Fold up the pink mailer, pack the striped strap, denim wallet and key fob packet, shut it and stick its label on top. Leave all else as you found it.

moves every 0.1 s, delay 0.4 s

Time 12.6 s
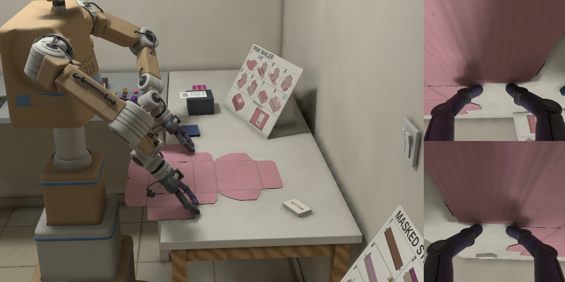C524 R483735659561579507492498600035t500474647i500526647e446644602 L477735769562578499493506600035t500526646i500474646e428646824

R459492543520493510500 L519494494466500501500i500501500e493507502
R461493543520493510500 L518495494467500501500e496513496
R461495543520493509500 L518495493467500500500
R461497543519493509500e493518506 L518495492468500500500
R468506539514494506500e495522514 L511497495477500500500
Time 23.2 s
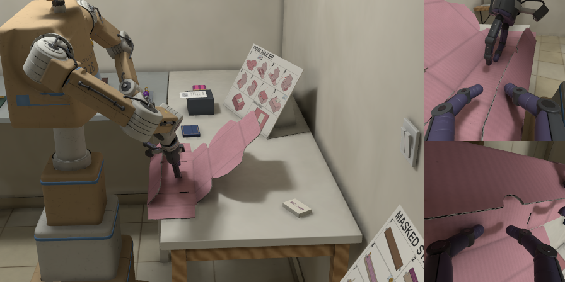C524 R468734715513585551488451586032t500477645i500525647e450654628 L450724743544543421412502452030t500522646i500475647e402655835

L533510538500505500500t500504501
L535517536500503500500t500504501
Rt500482504 L537522529500499500500
L539525522500495500500e521518482
L541525514501493500500
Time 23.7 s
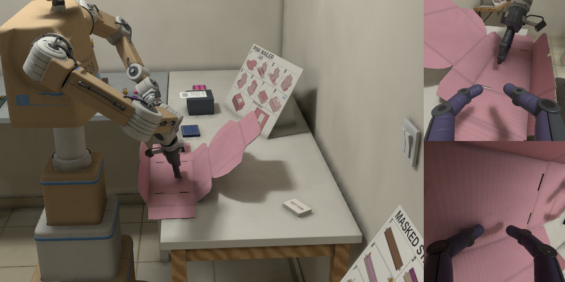C524 R468734715513585550488451586032t500477645i500525647e449654628 L459719760537544419409500458031t500523646i500475647e402644840

L545523510503491500500
L547519505504491501500
L547516502505491502500
L534509500504493502500
L515503499
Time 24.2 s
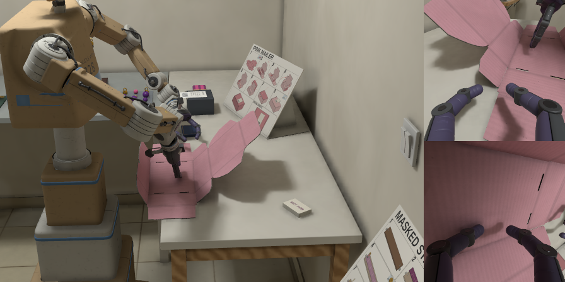C524 R468734715513585550488451586032t500477645i500525647e450654628 L480731772542545421412499452034t500525646i500475647e412653831

Rt500481505 L502500500
hold
L499499498
L494498486499501501500
L486495472497503504500
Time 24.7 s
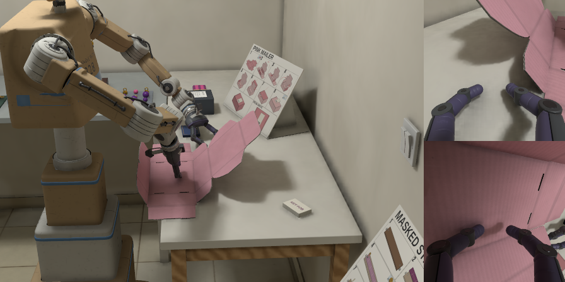C524 R468734715513585550489451586032t500477645i500525647e450654628 L494736773548549427417499445034t500525646i500475647e419658823

L479490469493501512500
Rt500480504 L476485477489498521500
L479486473488497524500
Rt500480503 L487491467490498523500t500504501
L495495462494503516500t500503501
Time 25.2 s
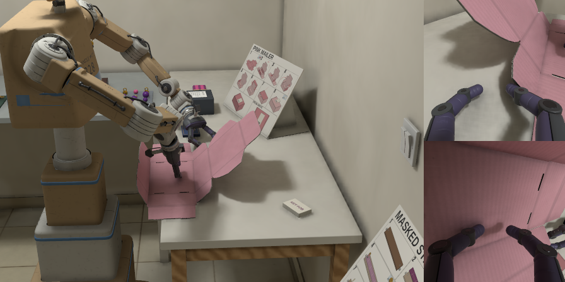C524 R468734715513585550489451586031t500477645i500525647e450654628 L489735765543549424416491446031t500522645i500475647e419657824

L500498462498509507500
L501498466501514495500
L499496475504517483500
L498495481506519476500t500502501
L497494483507518474500
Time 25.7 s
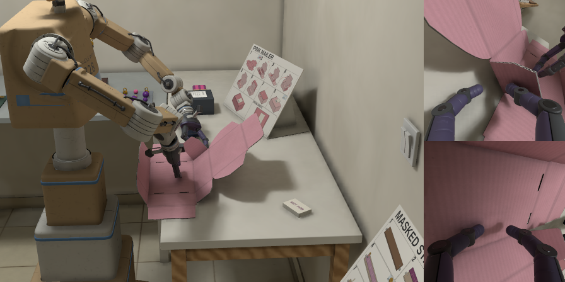C524 R468734715513585550488451586032t500477645i500525647e450654628 L484731749526549417423458452033t500525646i500475647e424657820

L492498485508515473500
L485503486509512472500
L481506487509509471500
L480507487510508470500t500499499i500502499
L483508489508506475500
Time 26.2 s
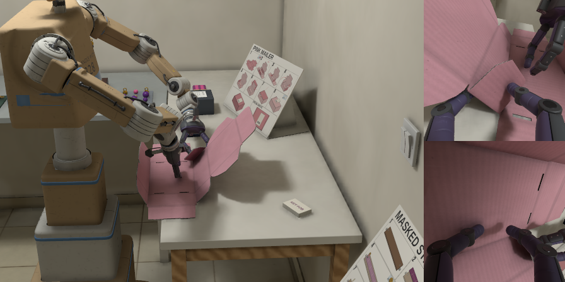C524 R468734715513585550489451586032t500477645i500525647e450654628 L482730739519550415403496476037t500527647i500474647e429655816

L487509491506505481500i500503499
L492510494504503489500i500503499
L495510497t500495499i500510498
L498510498t500492498i500520494
Lt500488497i500530490
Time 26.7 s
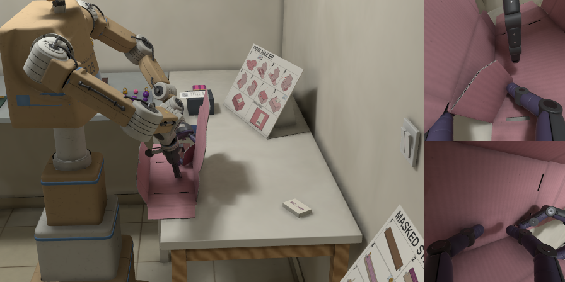C524 R467734715513585550488451586032t500477645i500525647e450654628 L475734734531551420410542491038t500526646i500472647e424658818

L499507500t500490497i500527491
Lt500495499i500520494
Lt500502501i500511497
Lt500506503i500505499
R495494492502503504500 Lt500508503i500503500
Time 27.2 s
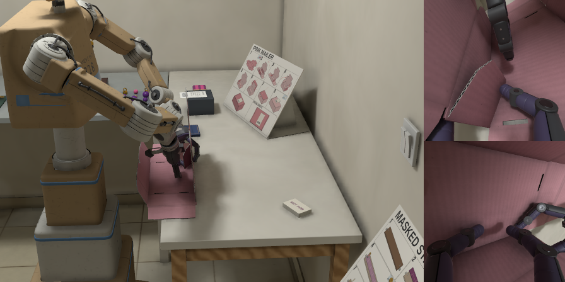C524 R467734715513585551488451586032t500477645i500525647e450654628 L475736733533550420411546493018t500513642i500478645e423660817

R495477486505508507500 Lt500509503i500503500
R497475477509514511500t500485502 Li500502500
R497485471513519515500t500506499 Lt500510503
R497495467515521518500t500514498 Li500502499
R497497466516522518500t500515498
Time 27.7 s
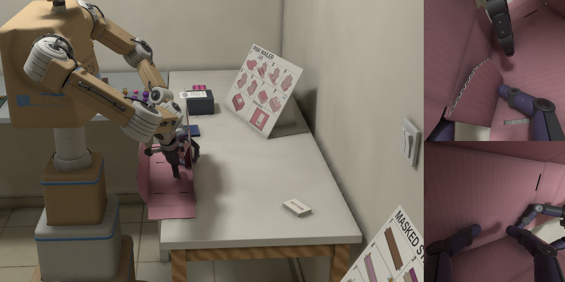C524 R467730712511585552495448585047t500461648i500525647e449653624 L475736733533550420411546493020t500513642i500476646e423660817

R497498466516523518500 Li500501500
R497499466516523517500e469503462
R497499466516522517500
R497499466516522517500
R501500464516522518500
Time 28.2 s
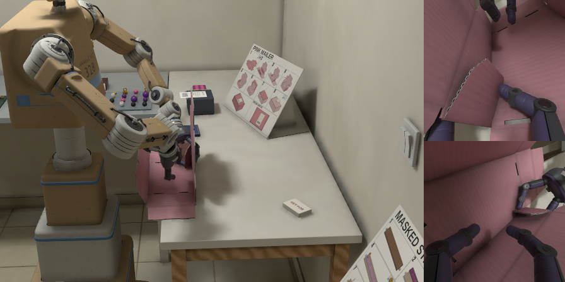C524 R466726697510573567541435564036t500473646i500525647e438656601 L475736733532550420411546493022t500514642i500475646e423660817

R506501462516521519500
R513504457517518519500
R521506453518517519500
R528506454517515518500
R533505459515513517500 Lt500510504
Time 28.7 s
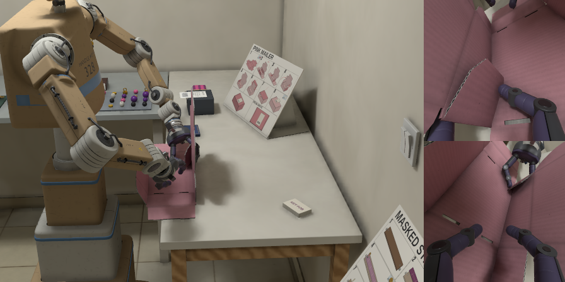C524 R467726679518558580579443523034t500474646i500525647e423656586 L475736733532550420411546493022t500514642i500475647e423660817

R541500477510509511500
R549494496
R539495515501501501500 Li500501500
R519500527
R493505526499499500500
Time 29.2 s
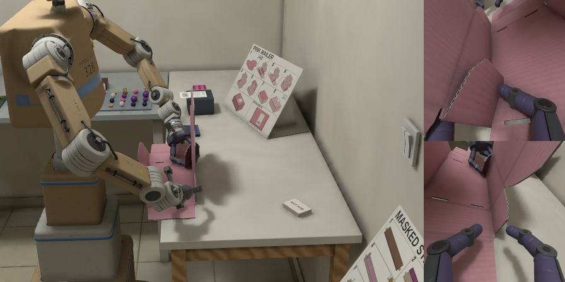C524 R483728659524542588594468490034t500474646i500525647e423658588 L475736733532550420411546493022t500514643i500475647e423660817

R474505518499498500500
R466504515499498500500e484504488
R469502520500498499500e487504492
R478500528500497499500
R487500535501497500500
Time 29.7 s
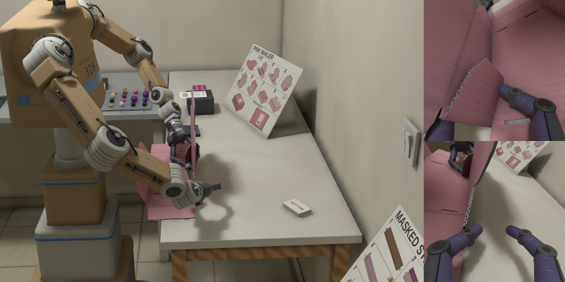C524 R489729668522541588595469490034t500475646i500525647e429661596 L475736733532550420411545493023t500514643i500475647e423659817

R498500539503497500500
R505501540505497499500
R509500538505498499500t500499500
R510499536503499499500t500499500
R507499525502500499500
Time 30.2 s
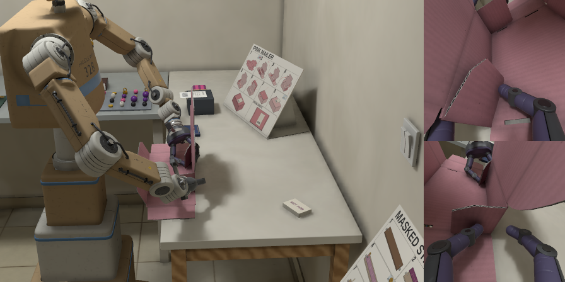C524 R480730683519540590595469494033t500475646i500525647e427664598 L475736733532550420411545493023t500514643i500475647e423660817

R502499510
R494499488498501500500
R486499470496501501500
R485499456495500501500
R488499448496500502500t500502500
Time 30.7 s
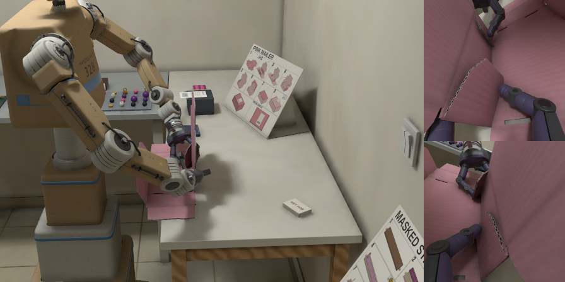C524 R483730697517534592595468495036t500473646i500525647e432668610 L475736733532550420411545493023t500514643i500475647e423660817

R483499451498500506500t500501500
R471499457500501511500e484486470
R461499465501502514500e479487471
R455500470502502515500e476488474
R450500475502502514500
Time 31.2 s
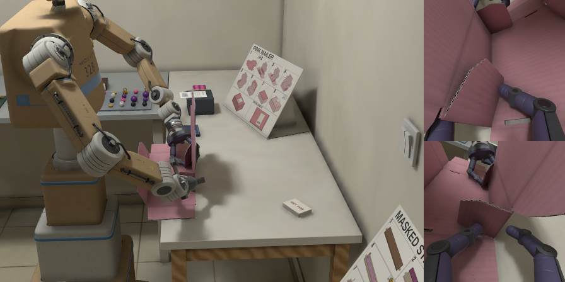C524 R477730676516542590596472496034t500475646i500525647e425663594 L475736733532550420411545493023t500514643i500475647e423660817

R448501480502501511500
R447501487501501507500
R446501492501501504500
R443501495
R444502496501500502500
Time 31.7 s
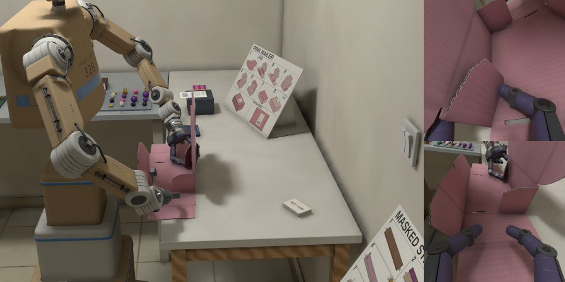C524 R454731661510543590600495492034t500474646i500525647e412657580 L475736733532550420411545493023t500514643i500475647e423660817

R461501497
hold
R497499501
hold
hold
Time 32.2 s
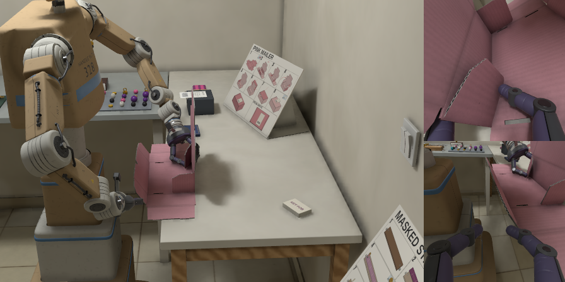C524 R428732657509543590600500490034t500475646i500525647e399652573 L474736733532550420411545493023t500514643i500475647e423660817

hold
R500499500
R500500499
hold
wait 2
R504501514
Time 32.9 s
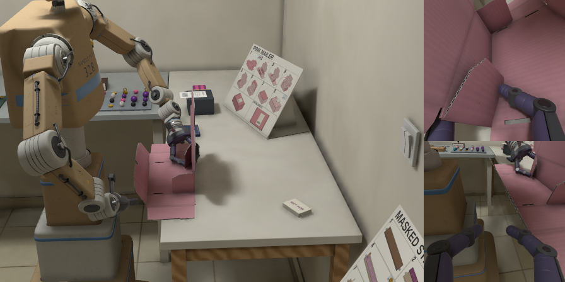C524 R428732657509542590600500491034t500475646i500525647e398652573 L475736733532550420411545493023t500514643i500475647e423660817

R511503526499499499500
R520497527499498497500
R524490519499498495500e516504507
R522488520500498494500
R516491526500498495500
R509494532500499498500
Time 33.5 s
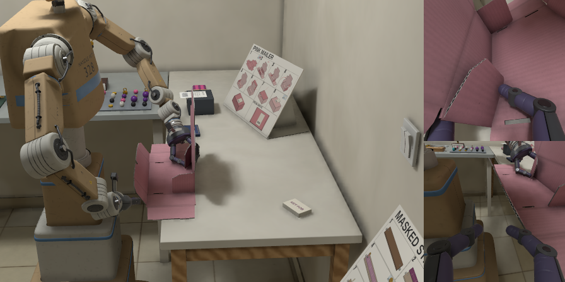C524 R431733664508543590600499491034t500475646i500525647e401656577 L475736733532550420411545493023t500514643i500475647e423660817

R504496534500501502500i500500499
R504500535500502505500
R507503535500503507500
R507504533
R504504532i500501501
